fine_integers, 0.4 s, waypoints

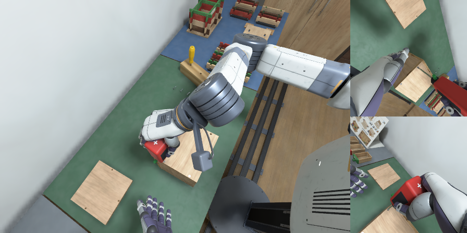R 490 82 347, 1 11 -99, 92 39 5, 31, tips 33 25 123, 17 74 125, 4 67 124, -12 65 122, -28 67 110. L 430 169 289, 19 -97 -15, -36 -21 91, 28, tips 55 -104 75, 26 -141 101, 5 -153 102, -18 -145 98, -40 -123 85. Base. Camera 376 175 773, 26 -40 -88, -87 -49 -3
49046,8195,34677,-16959,-25795,-1431,3071,3289,2471,12280,1747,7418,12512,370,6666,12359,-1223,6528,12187,-2809,6690,10951,42965,16901,28943,17300,-1891,4413,2842,5521,-10354,7475,2636,-14051,10073,475,-15340,10211,-1779,-14450,9799,-3962,-12295,8535,0,0,0

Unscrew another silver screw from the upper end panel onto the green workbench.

49105,8130,33457,-16827,-25802,-1069,1569,2104,6163,10794,1933,4770,11783,469,5932,12176,-1225,6523,12190,-2800,6676,10949,43206,16962,28854,17300,-1875,4393,2853,5524,-10357,7466,2706,-14318,9710,456,-15335,10168,-1783,-14453,9794,-3965,-12292,8539,2,-9,-1
